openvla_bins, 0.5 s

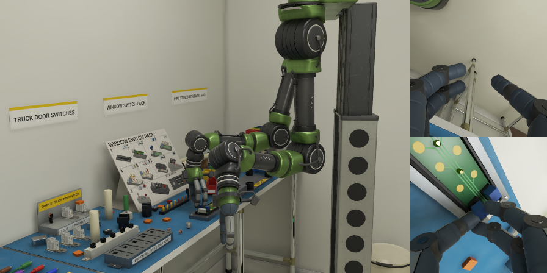R -23 252 1675, 18 92 -36, 44 -40 -81, 0, tips 0 -7 144, 12 14 147, -12 -3 142. L 63 285 1216, 1 99 16, 5 16 -99, 29, tips 0 24 145, 12 -23 146, -12 -23 146. Base. Camera 545, -1 -99 -16

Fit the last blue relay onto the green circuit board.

128 133 129 125 129 122 1 128 132 124 128 132 133 128 128 128 128 128 128 128 128 128 60 128 128 128 128 128 128 128 128 128 128 128 128
